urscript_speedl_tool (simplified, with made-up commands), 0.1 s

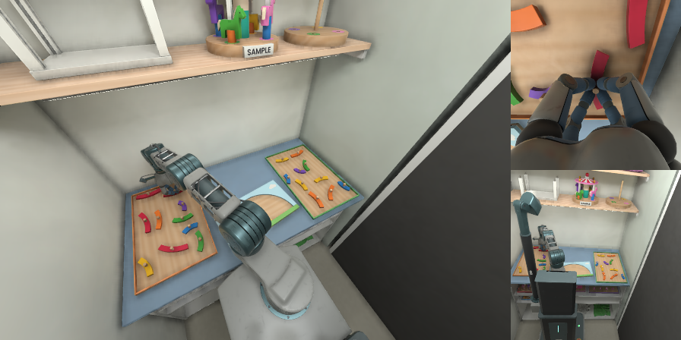R -442 750 556, 0 100 0, 29 0 96, 11, tips 0 -14 158, 16 0 157, 0 16 157, -16 0 157. Base. Camera 784, 0 73 69, 100 0 0

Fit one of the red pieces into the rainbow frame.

speedl(in_tool([0.000, 0.000, 0.000, 0.00, 0.00, 0.00]), a=5)
rq_move(255)
set_thumb([0.000, 0.000, 0.000])
set_index([-0.018, 0.000, 0.000])
set_middle([0.000, 0.014, -0.003])
set_ring([0.017, 0.000, 0.001])
set_base([0.000, 0.000, 0.00])
